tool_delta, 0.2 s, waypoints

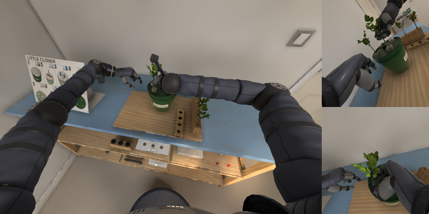R -41 353 498, -66 64 40, 53 1 85, 0, tips 17 37 106, 19 52 108, 7 43 67, -10 41 60, -22 40 55. L -145 412 557, 44 89 11, -87 45 -22, 22, tips 15 -21 124, 15 -73 125, 6 -43 74, -10 -40 66, -21 -39 59. Camera 562, 0 74 67, 100 0 0

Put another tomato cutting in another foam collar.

R485501511500499500500t500503499i500498499m500500501r500500500l500500500 L500500500500500500499t500500500i500501499m500500500r500500500l500500500
